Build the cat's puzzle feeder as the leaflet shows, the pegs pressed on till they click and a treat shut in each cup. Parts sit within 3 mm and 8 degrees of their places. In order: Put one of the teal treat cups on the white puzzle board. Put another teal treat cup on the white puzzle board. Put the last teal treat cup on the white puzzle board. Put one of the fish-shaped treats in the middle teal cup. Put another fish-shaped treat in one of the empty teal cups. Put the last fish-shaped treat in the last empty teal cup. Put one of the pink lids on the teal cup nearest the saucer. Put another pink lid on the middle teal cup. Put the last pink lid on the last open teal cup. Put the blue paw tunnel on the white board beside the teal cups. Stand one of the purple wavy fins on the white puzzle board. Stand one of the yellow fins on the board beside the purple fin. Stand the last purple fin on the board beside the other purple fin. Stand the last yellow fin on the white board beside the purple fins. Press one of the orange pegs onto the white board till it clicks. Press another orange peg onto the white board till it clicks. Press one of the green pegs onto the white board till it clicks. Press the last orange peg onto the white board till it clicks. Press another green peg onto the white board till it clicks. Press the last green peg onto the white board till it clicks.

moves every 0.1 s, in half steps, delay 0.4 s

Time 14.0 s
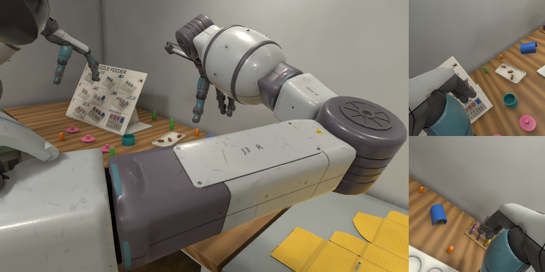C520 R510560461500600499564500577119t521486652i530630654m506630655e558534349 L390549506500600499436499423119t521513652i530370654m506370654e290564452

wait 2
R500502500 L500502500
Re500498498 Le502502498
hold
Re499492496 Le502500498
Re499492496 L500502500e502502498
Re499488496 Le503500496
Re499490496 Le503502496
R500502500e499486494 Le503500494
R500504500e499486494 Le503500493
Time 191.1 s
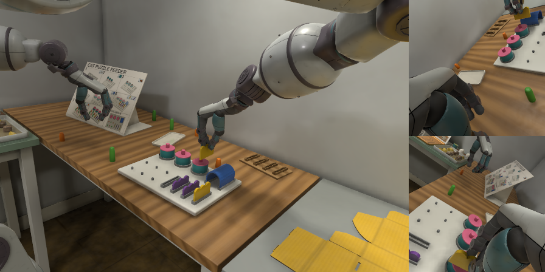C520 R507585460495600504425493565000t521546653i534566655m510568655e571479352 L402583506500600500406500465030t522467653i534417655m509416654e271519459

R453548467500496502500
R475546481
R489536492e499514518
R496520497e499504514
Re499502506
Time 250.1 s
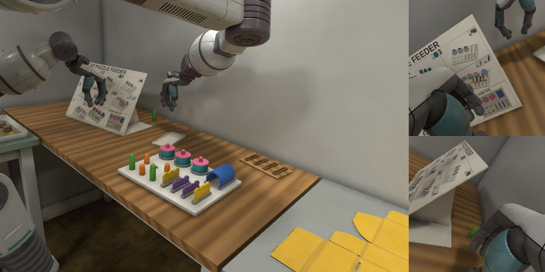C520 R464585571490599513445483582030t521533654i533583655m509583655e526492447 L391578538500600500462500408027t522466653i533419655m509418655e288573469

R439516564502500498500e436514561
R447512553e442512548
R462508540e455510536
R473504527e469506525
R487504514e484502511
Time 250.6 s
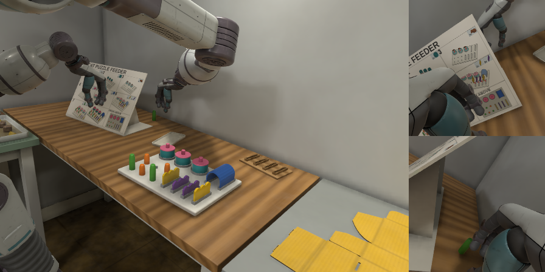C520 R453594594487598517443479579030t521533654i533583655m509583655e508507464 L391578538500600500462500408027t522466653i533419655m509418655e288573469

R495502503e495500503
Re500498498
hold
hold
hold
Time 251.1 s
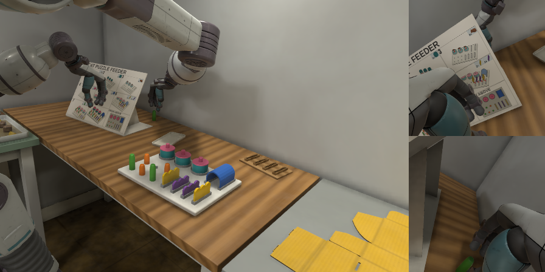C520 R443596603488598517443479579030t521533654i533583655m509583655e496510473 L391578538500600500462500408027t522466653i533419655m509418655e288574469

R494512511498500500500
R487528518493500497500
R485546517485500491500
R489550514484500487500
R495544507488500490500
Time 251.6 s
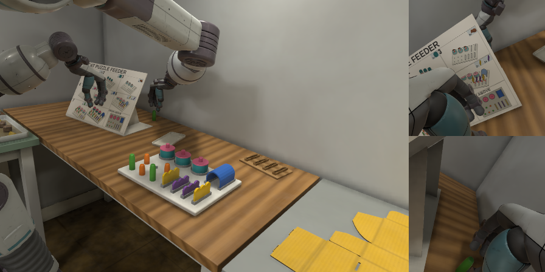C520 R443596603488598518443479579030t521533654i533583655m509583655e496509473 L391578538500600500462500408027t522466653i533419655m509418655e288573469

R498534500491500492500e468502520
R502516498e486496512
R502502500
hold
hold
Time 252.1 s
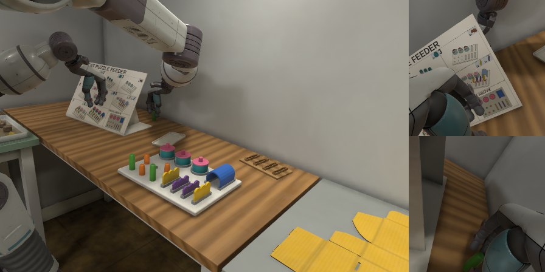C520 R441606607494600507442491581030t521533654i533583655m509583655e483513481 L391578538500600500462500407027t522466653i533419655m509418655e288573469

hold
hold
R500500502t500504500i500496500m500496500
R499502504t500506500i500494500m500494500
Rt500506500i500494500
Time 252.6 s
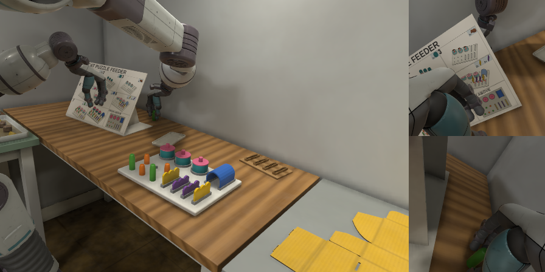C520 R441609606496600505441493581030t521533654i533583655m509583655e481512482 L391578538500600500462500408027t522466653i533419655m509418655e288573469

Rt500506500i500494500m500494500
Rt500505500i500494500m500494500
Rt500505500i500494500m500494500
Rt500503500i500494500m500497500
Rt501506498i500497499m500497498
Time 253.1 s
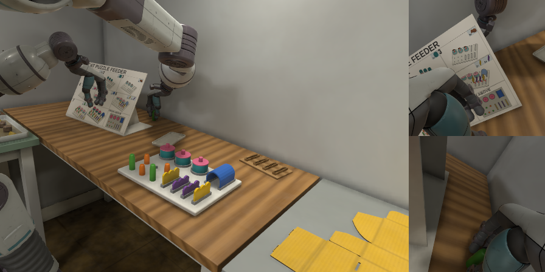C520 R441609607496600505441493581019t521538654i534577655m509578655e480513483 L391578538500600500462500408027t522466653i533419655m509418655e288573469

R500500500t502517494i499493497m499492496
Rt503527490i498489495m499487494
Rt503530488i497486494m499486493
Rt503528489
hold
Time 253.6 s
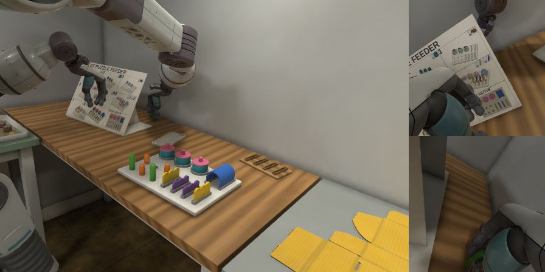C520 R441609607496600505441493581011t521541654i534572655m509573655e480512483 L391578538500600500462500408027t522466653i533419655m509418655e288573469

hold
R508486491
R518470481
R538462462
R553464445
